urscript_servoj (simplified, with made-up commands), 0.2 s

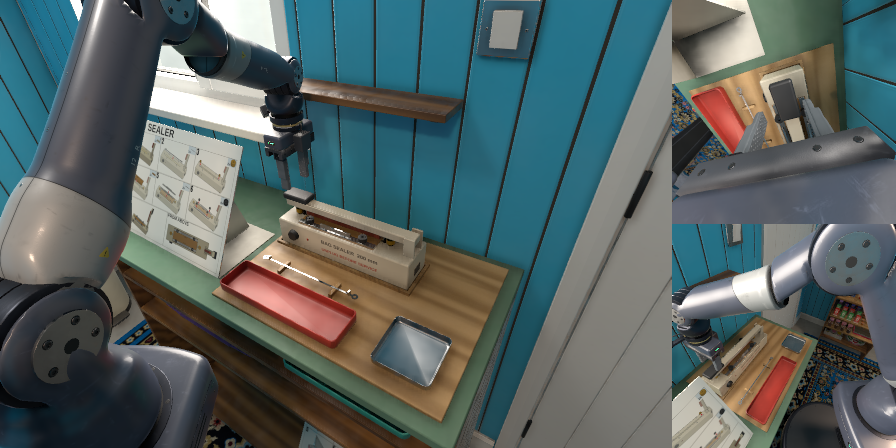R joints 19 53 61 0 66 -76, 596 -186 178, 0 0 -100, 84 -55 0, 54. Torso joints 584. Base. Camera -168 -311 600, 81 4 -59, 1 -100 -6
servoj([0.3330, 0.9260, 1.0676, -0.0052, 1.1488, -1.3202])
rq_move(129)
set_torso([0.584])
set_base([0.000, 0.000, 0.0000])

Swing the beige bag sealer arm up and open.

servoj([0.3058, 0.9835, 1.0565, 0.0042, 1.0988, -1.3052])
set_base([0.000, 0.000, -0.0001])
